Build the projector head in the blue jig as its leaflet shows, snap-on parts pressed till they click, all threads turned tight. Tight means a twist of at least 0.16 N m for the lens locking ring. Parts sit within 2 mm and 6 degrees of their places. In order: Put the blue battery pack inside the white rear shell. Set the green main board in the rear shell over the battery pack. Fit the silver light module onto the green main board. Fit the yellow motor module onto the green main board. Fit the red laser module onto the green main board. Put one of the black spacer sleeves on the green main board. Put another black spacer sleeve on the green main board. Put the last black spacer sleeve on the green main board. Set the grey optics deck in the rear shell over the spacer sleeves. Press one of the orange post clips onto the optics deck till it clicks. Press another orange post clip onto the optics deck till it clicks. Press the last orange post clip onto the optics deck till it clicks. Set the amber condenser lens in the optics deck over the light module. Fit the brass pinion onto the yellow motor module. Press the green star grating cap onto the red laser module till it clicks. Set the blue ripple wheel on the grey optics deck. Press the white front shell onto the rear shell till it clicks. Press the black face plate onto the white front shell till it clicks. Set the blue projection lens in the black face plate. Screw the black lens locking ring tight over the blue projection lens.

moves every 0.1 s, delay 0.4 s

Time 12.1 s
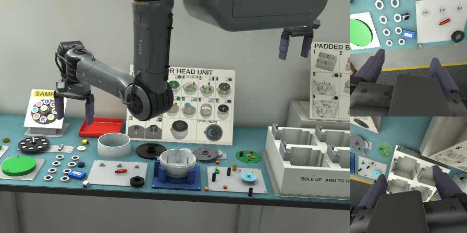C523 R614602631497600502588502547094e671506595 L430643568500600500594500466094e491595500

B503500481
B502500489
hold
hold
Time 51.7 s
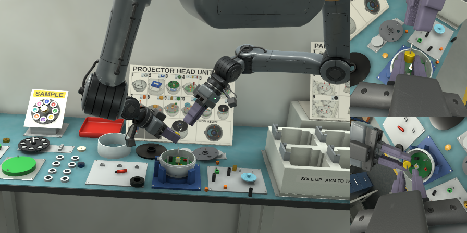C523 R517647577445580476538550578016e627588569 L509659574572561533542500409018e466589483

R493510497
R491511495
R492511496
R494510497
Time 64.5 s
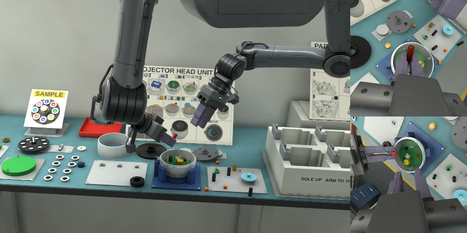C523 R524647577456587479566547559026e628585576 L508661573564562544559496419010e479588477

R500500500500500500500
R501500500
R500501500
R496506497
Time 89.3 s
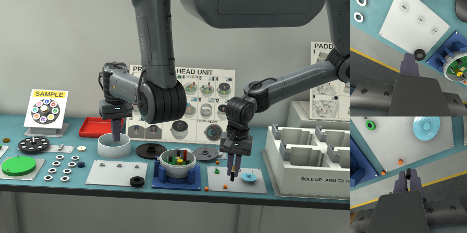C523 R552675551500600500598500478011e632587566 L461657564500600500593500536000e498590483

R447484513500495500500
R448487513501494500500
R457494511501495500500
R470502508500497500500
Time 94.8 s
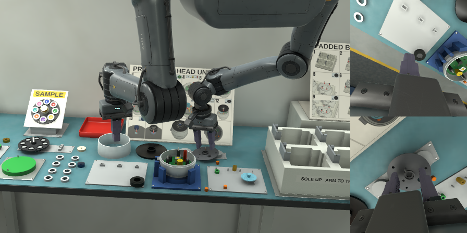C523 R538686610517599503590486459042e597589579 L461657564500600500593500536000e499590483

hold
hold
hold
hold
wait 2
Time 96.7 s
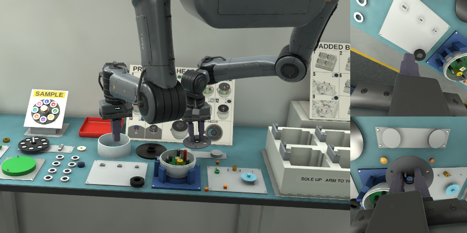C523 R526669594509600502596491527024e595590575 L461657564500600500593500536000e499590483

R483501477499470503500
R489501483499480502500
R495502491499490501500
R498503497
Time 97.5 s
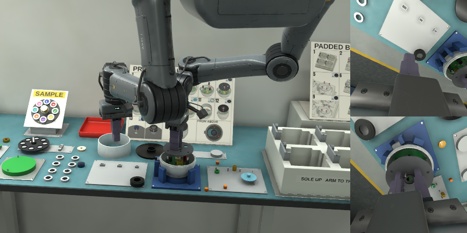C523 R509665570500600500530500595024e587589573 L461657564500600500593500536000e499590483

R501506501
R501507501
R500506500
R500506500
R500505500
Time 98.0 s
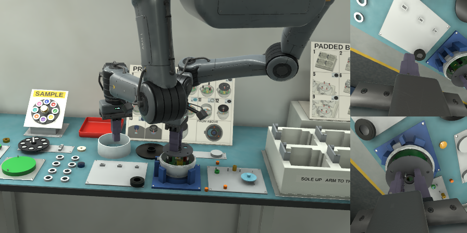C523 R509666570500600500530500595024e587589574 L461657564500600500593500536000e499590483

R500503500
hold
hold
R500503500
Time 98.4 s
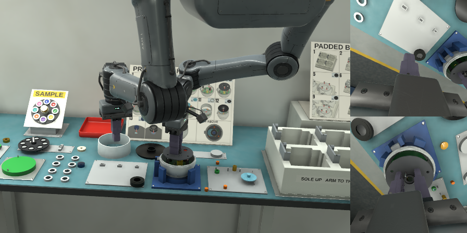C523 R509669571500600500531500595024e587589575 L461657564500600500593500536000e499590483

R500505500501500500510
R500504500501500500508
R500501500500500500500
hold
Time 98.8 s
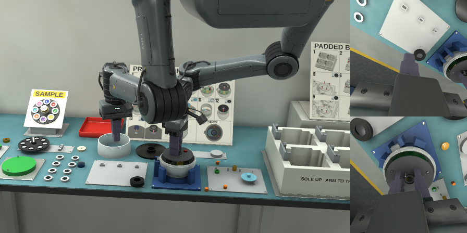C523 R509670571500600500530500595024e587589575 L461657564500600500593500536000e499590483

hold
R500500500
hold
hold
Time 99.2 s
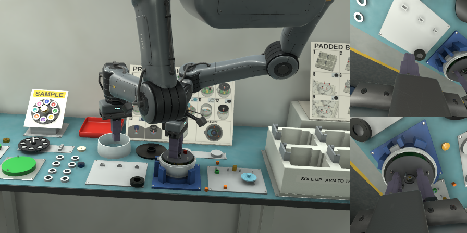C523 R509672571500600500530500595034e587589576 L461657564500600500593500536000e499590483

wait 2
R500489500
R503480499500500500496
R516482494500502500500
R531491488500505500500
R541503484500507500500
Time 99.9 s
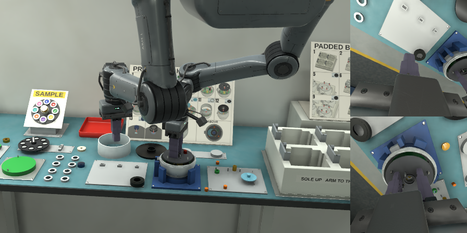C523 R509672571500600500530500595032e587589576 L461657564500600500593500536000e499590483

R545513483500508499500e545502499
R546519483500507499500
R544522483499507500500
R543524484499507500500
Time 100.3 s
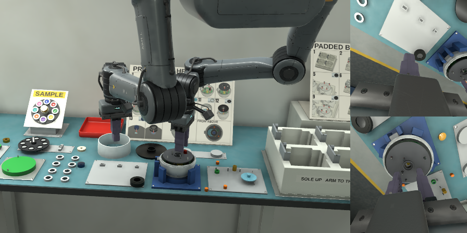C523 R516665568499600500534500594032e594591570 L461657564500600500593500536000e499590483

R540522485500507500500
R532517488500506500500
R523512492500504500500
R512507496
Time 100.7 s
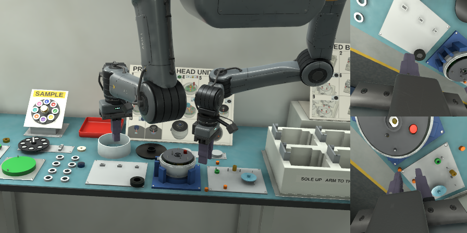C523 R536672560500600500544500590028e614591571 L461657564500600500593500536000e499590483

hold
hold
hold
R499511500
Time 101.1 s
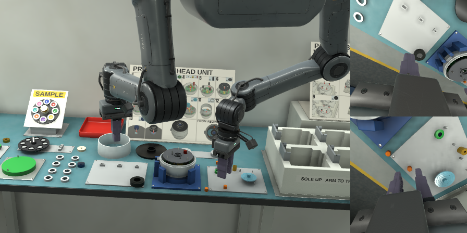C523 R550680554500600500552500585028e625587574 L461657564500600500593500536000e499590483

R500521500
R500523500
R500521500e490501505
R500513500
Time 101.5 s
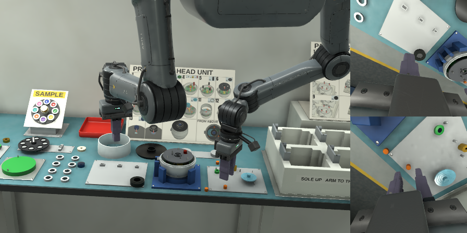C523 R551681554500600500552500585028e626587574 L461657564500600500593500536000e498590483

hold
hold
R500500499500500501472
hold
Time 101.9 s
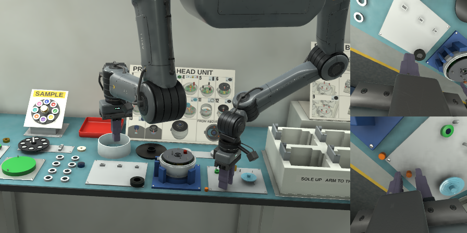C523 R551690554500600500552500585028e622588576 L461657564500600500593500536000e498590483

R500499501500500500500
hold
R500500500
hold
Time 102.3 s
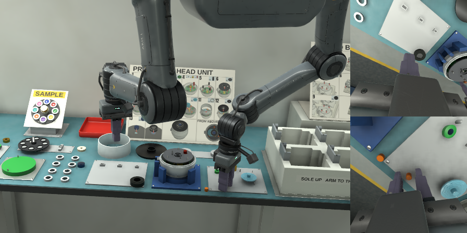C523 R551691554500600500552500585028e621588576 L461657564500600500593500536000e499590483

hold
hold
hold
R497491500
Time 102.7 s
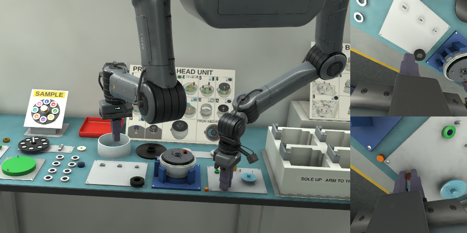C523 R551691554500600500552500585011e621587577 L461657564500600500593500536000e499590483

R492481502
R481476506
R470473509
R462471510500501500500
R460471511e470510483
R460474512
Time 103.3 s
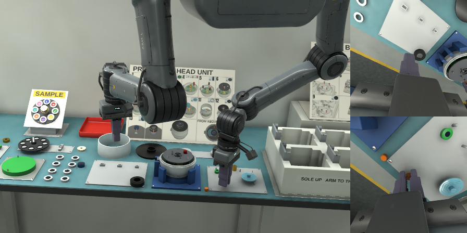C523 R549687554500600500552500585011e622587576 L461657564500600500593500536000e499590483

R462477512
R469484508
R477491506
R488498504500501500500
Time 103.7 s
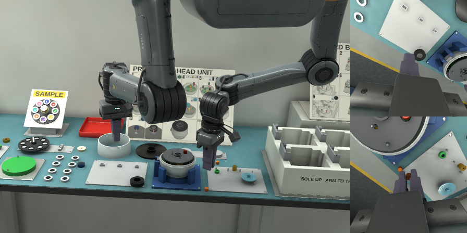C523 R534674559499600500553500585011e613591570 L461657564500600500593500536000e499590483

R496501502
hold
R501501500
hold
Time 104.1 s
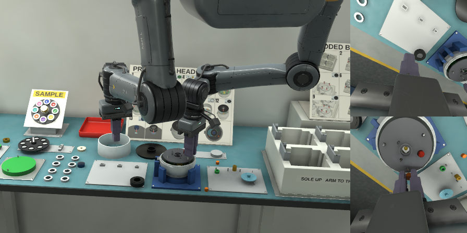C523 R520667563500600500553500585011e600593565 L461657564500600500593500536000e498590483

R500500500
hold
R500503500
R500506500
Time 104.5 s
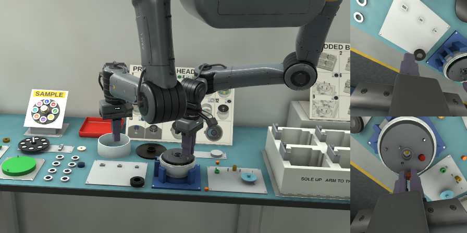C523 R519667564500600500554500584011e599593565 L461657564500600500593500536000e499590483

R500506500
R500506499
R500505499
R500504500
R500503500
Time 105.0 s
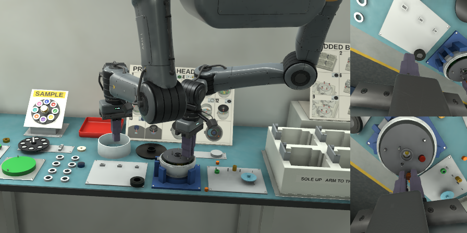C523 R519669564500600500554500584011e599593566 L461657564500600500593500536000e499590483

hold
hold
R501505500501498499500
R501507500501497499500
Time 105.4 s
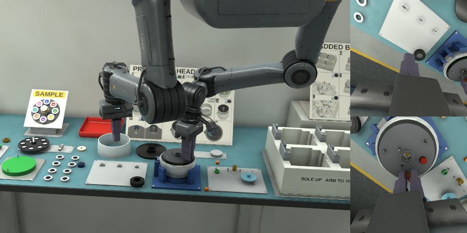C523 R519671564499600500554500584011e599592568 L461657564500600500593500536000e499590483

R502509500500496500500
R503511500
R503511499500500500500
R502510499500503499500
R502510499500505499500
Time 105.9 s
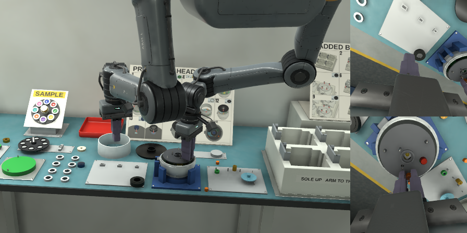C523 R519671564500600501552499586011e598592568 L461657564500600500593500536000e499590483

R502511499500506500500
R502511499500506500500
R502510499500505500500
R501506499500500500500
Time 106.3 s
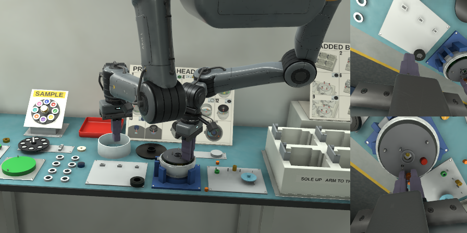C523 R519671564500600500551500586011e599592568 L461657564500600500593500536000e498590483

R500503500500495500500
R500502500
hold
hold
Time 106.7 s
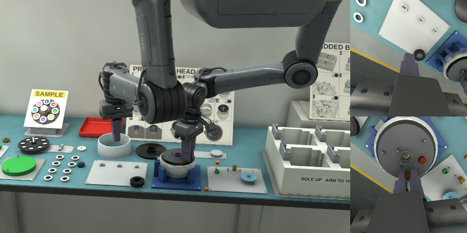C523 R519671564500600501558499582011e599593567 L461657564500600500593500536000e498590483

R500501500
R500500500500500500510
R500500500500500500508
hold
hold
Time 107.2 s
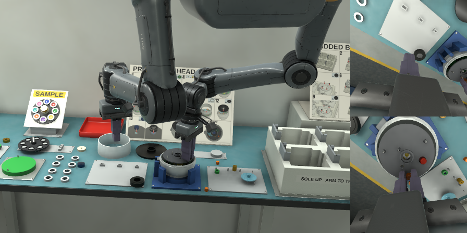C523 R519671564500600501554500584011e599593568 L461657564500600500593500536000e499590483

hold
hold
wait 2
R500490500e499501495
R502482503500502500509e501503487
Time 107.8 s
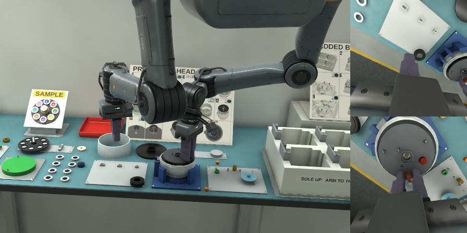C523 R519671564500600501554499584019e599592568 L461657564500600500593500536000e499590483

R512485514500510500500e511503485
R523495526500518500500
R530506533500522499500
R530514535500523499500
R529520534500523500500
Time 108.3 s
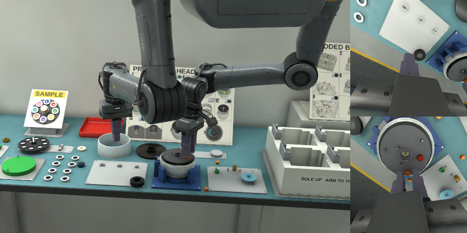C523 R520666565499600501557500582019e599593565 L461657564500600500593500536000e499590483

R529523534500522500500
R528524532500521500500
R525522530500520501500e517494511
R520518524500516501500
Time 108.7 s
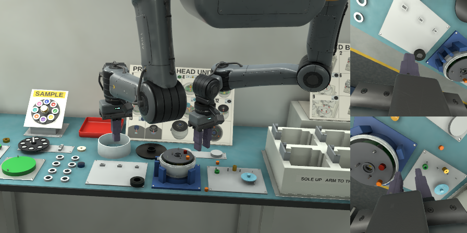C523 R533669579500600500581499559028e610593563 L461657564500600500593500536000e499590483

R514513517500511500500
R507507507500506500500
hold
hold
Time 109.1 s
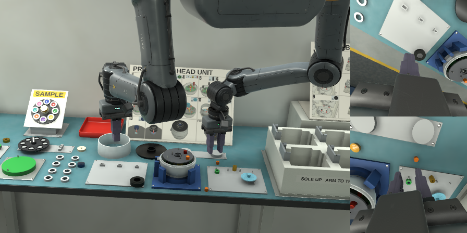C523 R545679593500600500595500531028e619591568 L461657564500600500593500536000e499590483

hold
R500511500
R500521500
R500523500
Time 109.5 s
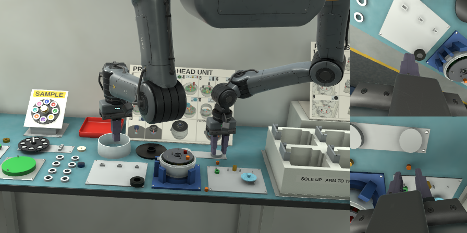C523 R548682595500600500597500523028e621590569 L461657564500600500593500536000e498590483

R500520500
R500512500
R500504500
hold
